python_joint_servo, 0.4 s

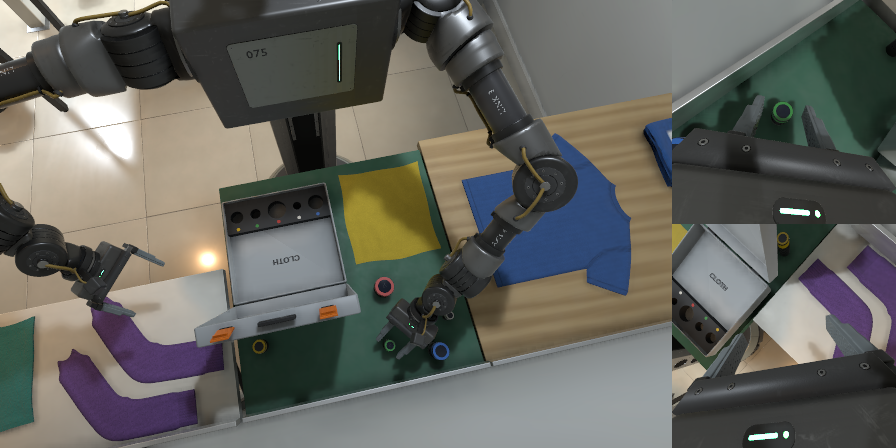R joints 113 86 -124 121 -51 6 -111, 415 -422 203, 29 41 -86, 82 -57 0, 110. L joints 76 25 -123 77 -5 -4 -92, 649 105 40, 43 -56 -71, -79 -61 0, 54. Torso joints 810. Base. Camera 601 -17 1008, -29 5 -96, 20 98 -1
right.servo_j([1.966, 1.506, -2.170, 2.108, -0.890, 0.110, -1.943])
right.gripper.move(0.110)
left.servo_j([1.329, 0.444, -2.142, 1.344, -0.081, -0.072, -1.603])
left.gripper.move(0.054)
torso.move(0.810)
base.move(0.000, 0.000, 0.000)

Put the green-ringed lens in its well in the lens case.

left.servo_j([1.305, 0.434, -2.142, 1.316, -0.061, -0.067, -1.618])
